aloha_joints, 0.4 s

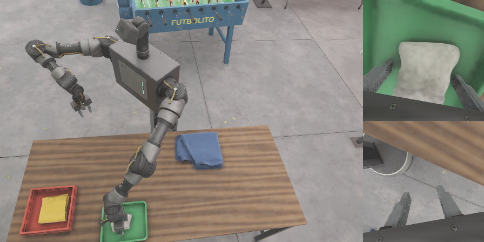R joints 92 42 -110 138 -71 -14 99, 354 -240 1009, 1 9 -100, 100 -10 0, 48. L joints 73 19 -127 34 -50 23 -101, 626 379 826, 0 0 -100, -63 -77 0, 110. Torso joints 869. Base. Camera 681 734 2239, -47 -33 -82, -66 75 8
[1.280, 0.338, -2.217, 0.599, -0.876, 0.396, -1.758, 1.00, 1.605, 0.726, -1.926, 2.414, -1.235, -0.242, 1.730, 0.44, 0.869, 0.000, 0.000, 0.000]

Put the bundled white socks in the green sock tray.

[1.395, 0.432, -2.157, 0.821, -0.957, 0.301, -1.724, 1.00, 1.605, 0.726, -1.927, 2.415, -1.235, -0.243, 1.730, 0.44, 0.869, 0.000, 0.000, 0.000]
